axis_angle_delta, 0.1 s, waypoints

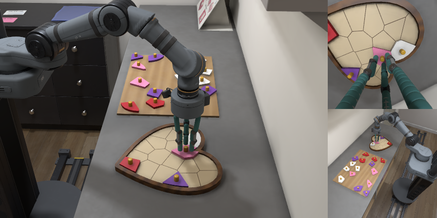R 661 -184 846, 0 1 -100, -3 100 1, 27. Base. Camera 651 -1121 1622, -5 83 -56, 100 6 0

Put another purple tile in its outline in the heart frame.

position: -0.9 2.8 2.1; rotation: -0.99 0.05 -0.16 0.5
base: 0.0 0.0 0.0
